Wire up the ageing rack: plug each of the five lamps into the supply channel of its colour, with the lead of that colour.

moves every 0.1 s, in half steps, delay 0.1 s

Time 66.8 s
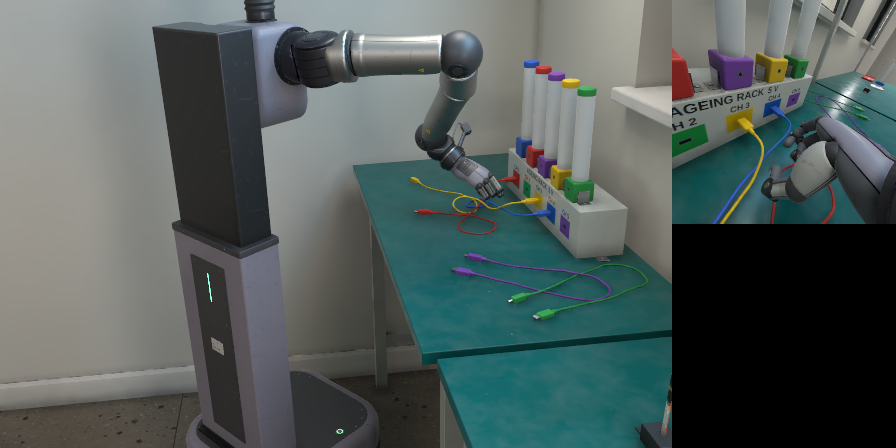C522 R588647641551582526549498413017t514519590i514560591m506536562r492534556e566559602

B476443572
B478447567
B480453559
B483461550
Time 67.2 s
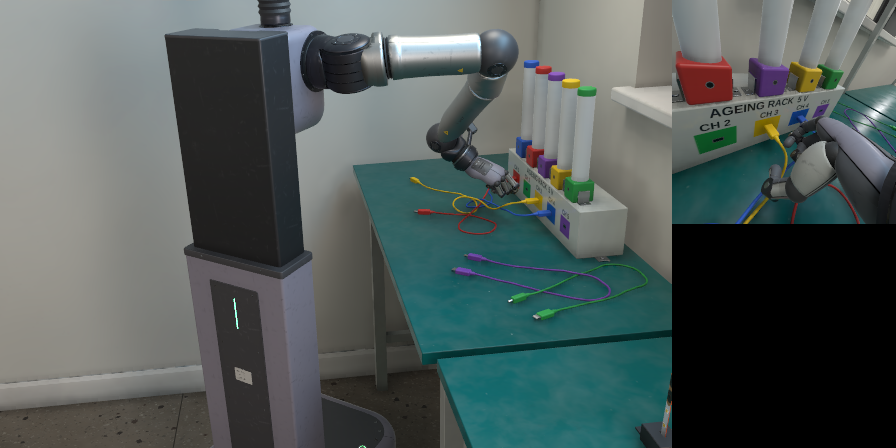C522 R595647646544582537566498425017t514519590i514560591m506536562r492534556e581559603

B486469540
B489477529
B493487518
hold
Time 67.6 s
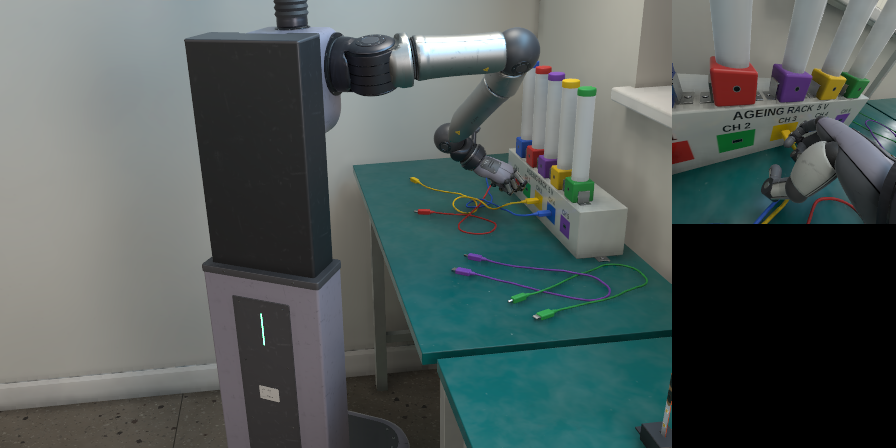C522 R598647649539582541574498433017t514519590i514560591m506536562r492534556e587559604

hold
hold
hold
hold
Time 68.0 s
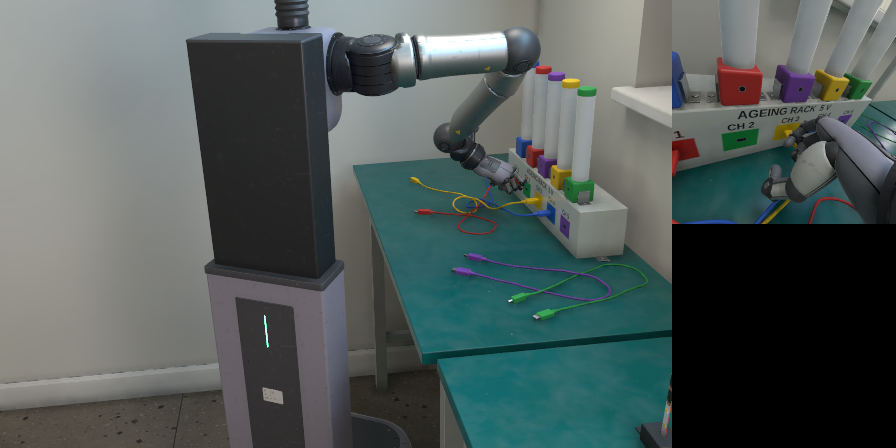C522 R598647650539582541574498433017t514519590i514560591m506536562r492534556e587559604

hold
hold
hold
R502498493506494492500
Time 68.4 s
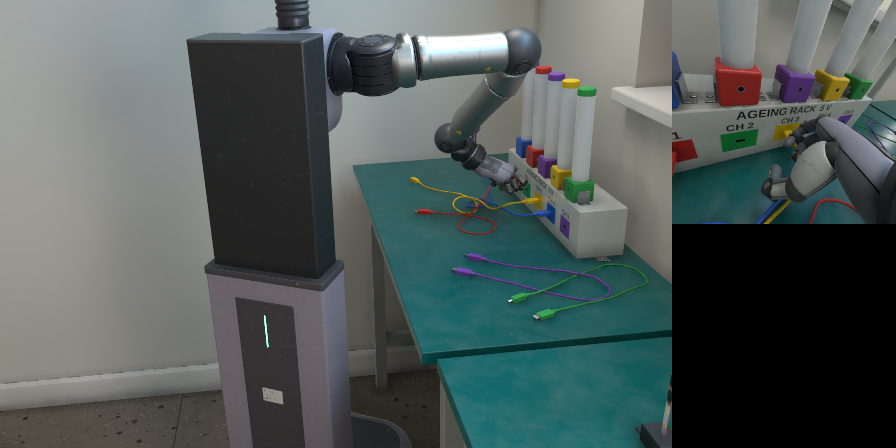C522 R598647650539582541574498433017t514519590i514560591m506536562r492534556e587559604

R507500481514486482500
R514498467525472470500
R517496454533462462500
R513490441540450462500
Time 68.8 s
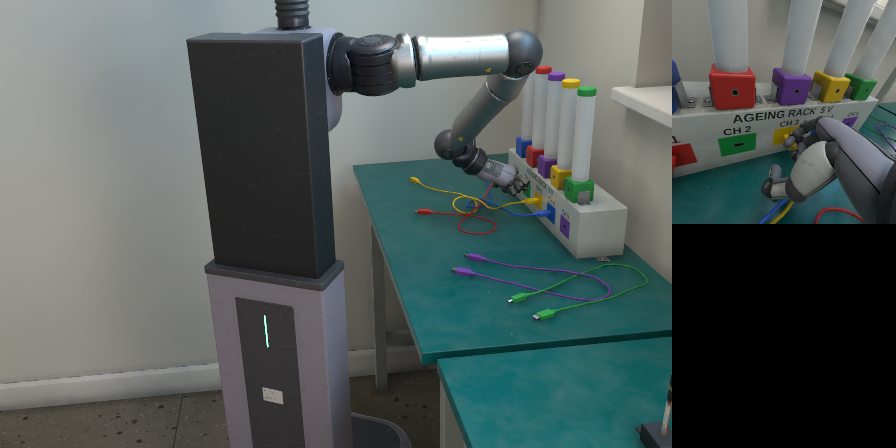C522 R600647647543573553580495441017t514519590i514560591m506536562r492534556e588561598

R506486430539444467500
R492484432531444477500
R482486434523450485500
R478488440516454491500e503466518
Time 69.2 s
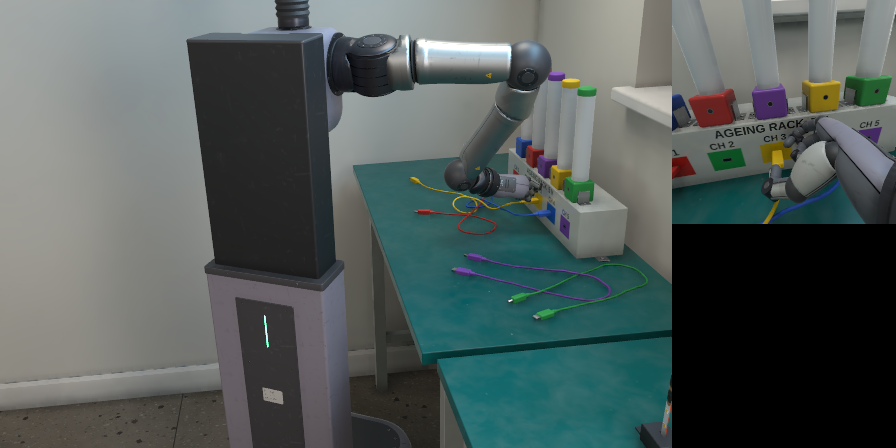C522 R602644636534552578593489466017t514519590i514560591m506536562r492534556e586562581

R477488430509452494500e507460550
R474490410503442497500e506468546
R465492387496432501500e502486531
R455498373488428503500
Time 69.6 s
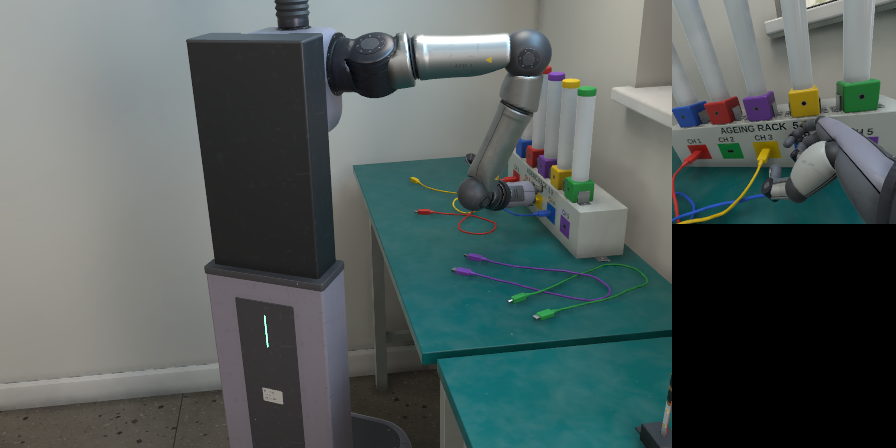C522 R597643623510547588599487495017t514519590i514560591m506536562r492534556e587557588

R447504371482428501500
R442508377475428500500
R437510382472430497500
R434510387467432492500
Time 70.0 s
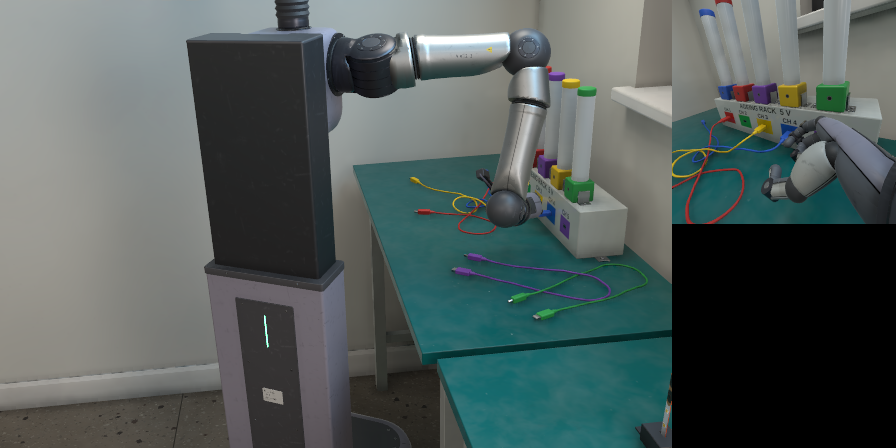C522 R588644604478555581594489533017t514519590i514560591m506536562r492534556e587558589

R432510392466434489500
R431508397464436483500
R428514403468438480500
R429524414470440479500
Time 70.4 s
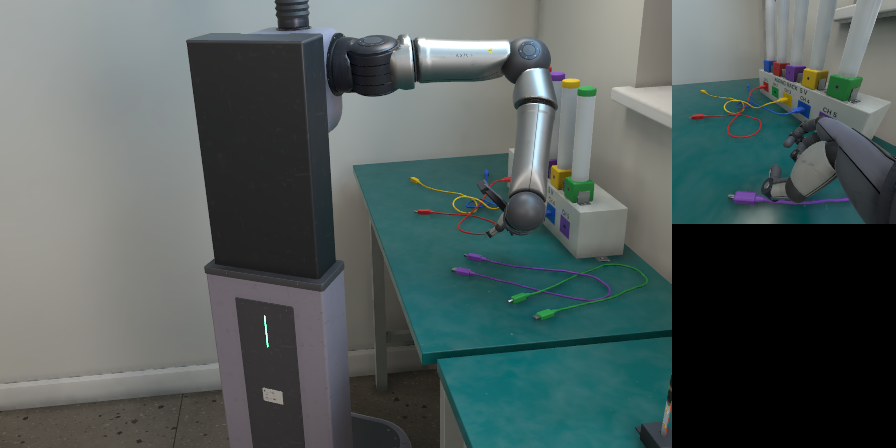C522 R576646584455571554573495568017t514519590i514560591m506536562r492534556e587562589

R436534432476450482500
R452542461484468488500
R469538486492484494500
R485524500497494497500
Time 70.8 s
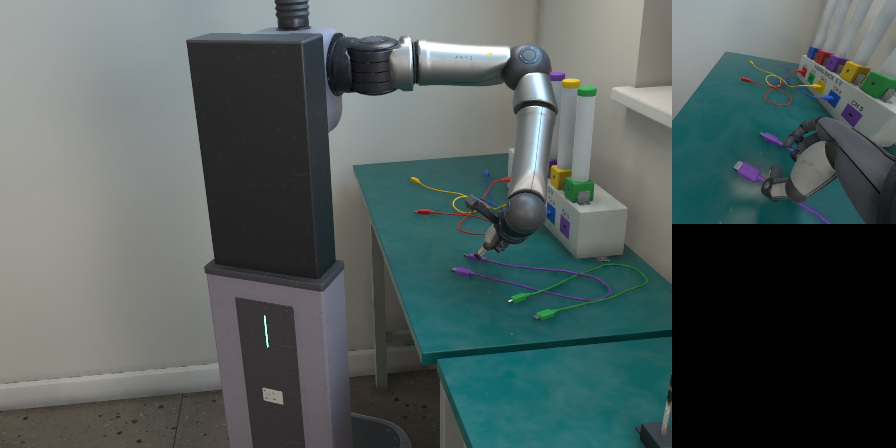C522 R565653570451583528548499588017t514519590i514560591m506536562r492534556e587565585

R492510502
hold
hold
hold
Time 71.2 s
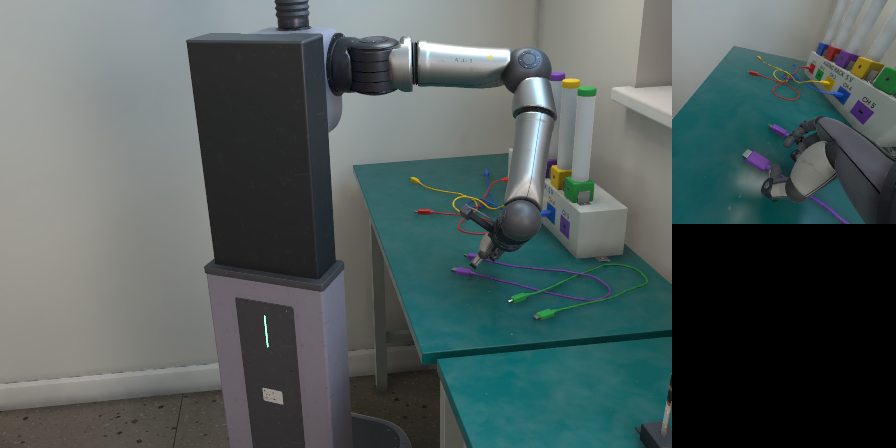C522 R563655570451583526547500588017t514519590i514560591m506536562r492534556e587565584

hold
hold
hold
R499498504
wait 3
R491510505
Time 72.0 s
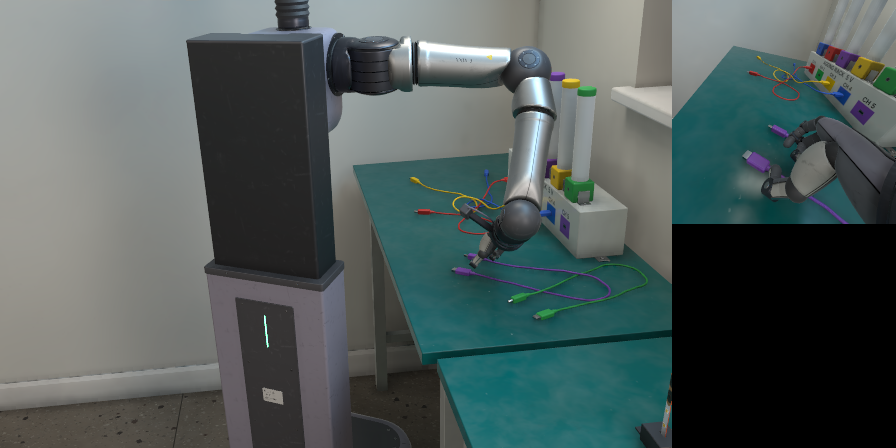C522 R563655570451583526547500588017t514519590i514560591m506536562r492534556e587565584

R485522506
R480532510
R480536510
R482536509
